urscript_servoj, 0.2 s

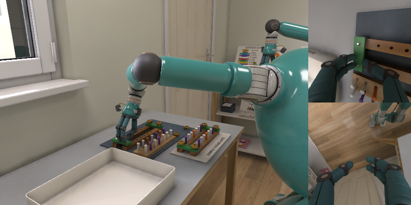R joints 131 113 -73 127 120 -104 -43, 347 -348 245, 0 0 -100, 0 100 0, 30, tips 0 -24 145, 12 23 147, -12 23 147. L joints 109 92 -93 102 -97 90 -34, 467 481 45, -13 40 -91, 32 -85 -42, 14, tips 0 14 144, 12 -17 147, -12 -17 146. Torso joints 358. Base. Camera -333 922 445, 78 -57 -27, -60 -80 -2
servoj([2.2844, 1.9663, -1.2715, 2.2162, 2.0872, -1.8100, -0.7455]) # right
rq_move(195) # right
set_thumb([0.000, -0.024, 0.145]) # right
set_index([0.012, 0.023, 0.147]) # right
set_middle([-0.012, 0.023, 0.147]) # right
servoj([1.8994, 1.6129, -1.6214, 1.7878, -1.6930, 1.5761, -0.5996]) # left
rq_move(226) # left
set_thumb([0.000, 0.014, 0.144]) # left
set_index([0.012, -0.017, 0.147]) # left
set_middle([-0.012, -0.017, 0.146]) # left
set_torso([0.358])
set_base([0.000, 0.000, 0.0000])

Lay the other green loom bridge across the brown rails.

set_index([0.012, 0.023, 0.146]) # right
set_middle([-0.012, 0.023, 0.146]) # right
servoj([1.8897, 1.6080, -1.6238, 1.7855, -1.6977, 1.5656, -0.5954]) # left
rq_move(255) # left
set_thumb([0.000, 0.002, 0.138]) # left
set_index([0.012, -0.005, 0.142]) # left
set_middle([-0.012, -0.005, 0.142]) # left
